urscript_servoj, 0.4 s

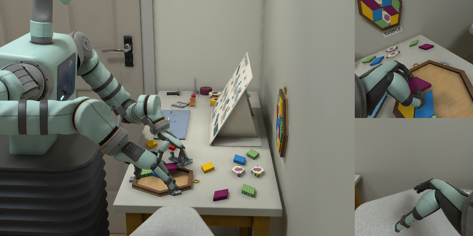R joints -43 92 46 117 89 -52 80, 421 -463 203, 22 36 -91, 85 -53 0, 81, tips 13 -10 103, 18 89 104, 3 90 105. L joints 36 22 -46 117 50 -99 108, 409 -29 33, -13 -46 -88, -99 0 15, 20, tips 14 -16 91, 14 -61 92, 5 -37 56. Torso joints 245. Base. Camera 562 -1456 705, -9 94 -34, 100 8 -2
servoj([-0.7520, 1.5970, 0.8008, 2.0500, 1.5550, -0.9129, 1.4043]) # right
rq_move(0) # right
set_thumb([0.013, -0.010, 0.103]) # right
set_index([0.018, 0.089, 0.104]) # right
set_middle([0.003, 0.090, 0.105]) # right
servoj([0.6269, 0.3772, -0.8102, 2.0385, 0.8756, -1.7212, 1.8787]) # left
rq_move(192) # left
set_thumb([0.014, -0.016, 0.091]) # left
set_index([0.014, -0.061, 0.092]) # left
set_middle([0.005, -0.037, 0.056]) # left
set_torso([0.245])
set_base([0.000, 0.000, 0.0000])

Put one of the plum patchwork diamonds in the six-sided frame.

servoj([0.6116, 0.3834, -0.8187, 2.0289, 0.8425, -1.6742, 1.8580]) # left
rq_move(203) # left
set_thumb([0.014, -0.018, 0.091]) # left
set_index([0.014, -0.057, 0.091]) # left
set_base([0.000, 0.000, 0.0003])
